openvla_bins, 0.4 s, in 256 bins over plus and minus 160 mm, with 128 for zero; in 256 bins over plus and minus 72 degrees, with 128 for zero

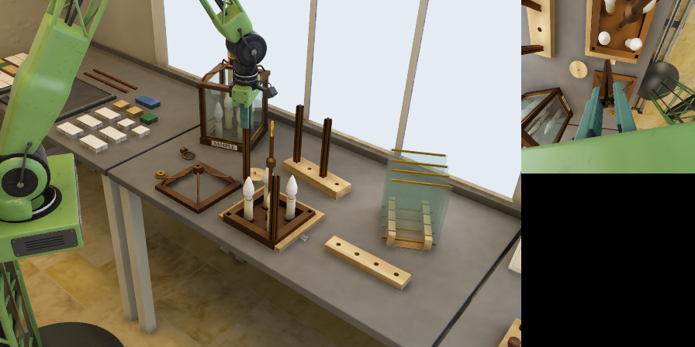R -41 -134 1603, -1 83 55, -29 53 -80, 18. Base. Camera 1029, 2 -84 -54

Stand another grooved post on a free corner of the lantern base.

96 172 79 127 158 148 29 128 128 128
